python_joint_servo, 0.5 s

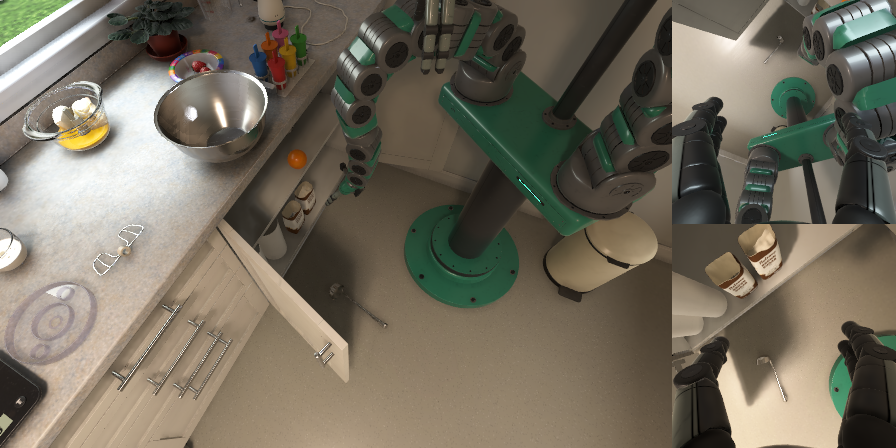R joints -10 24 6 30 50 -10 124, 491 -274 323, 11 -33 -94, -99 -11 -8, 125, tips 0 -71 146, 12 71 147, -12 70 147. L joints -31 4 -2 15 3 36 99, 434 -49 1048, 0 0 -100, -40 -92 0, 126, tips 0 75 145, 12 -74 147, -12 -74 147. Camera 804 401 1395, -19 -46 -87, -90 43 -4
right.servo_j([-0.166, 0.421, 0.103, 0.524, 0.879, -0.176, 2.173])
right.gripper.move(0.125)
right.move_thumb(0.000, -0.071, 0.146)
right.move_index(0.012, 0.071, 0.147)
right.move_middle(-0.012, 0.070, 0.147)
left.servo_j([-0.547, 0.073, -0.028, 0.254, 0.057, 0.635, 1.735])
left.gripper.move(0.126)
left.move_thumb(0.000, 0.075, 0.145)
left.move_index(0.012, -0.074, 0.147)
left.move_middle(-0.012, -0.074, 0.147)

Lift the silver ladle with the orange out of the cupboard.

right.servo_j([-0.007, 0.453, -0.245, 0.513, 0.879, -0.161, 1.767])
right.move_thumb(0.000, -0.072, 0.146)
